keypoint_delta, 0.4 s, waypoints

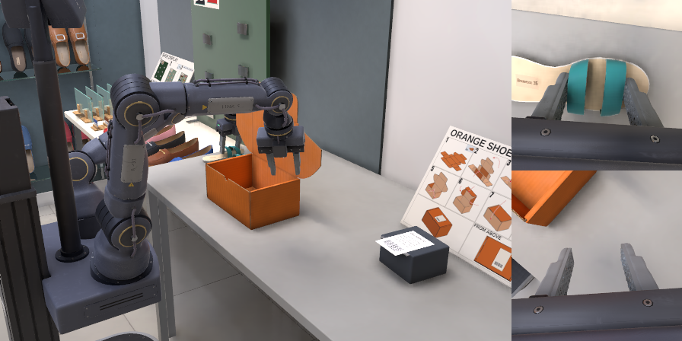R 69 531 1335, 13 93 34, 98 -8 -16, 50. L -103 708 1996, -12 98 17, 83 1 56, 56. Base. Camera 738, 0 37 93, 100 1 0

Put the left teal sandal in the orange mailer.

R500500500500500500500500500 L481423477514501486508501515 B500500500
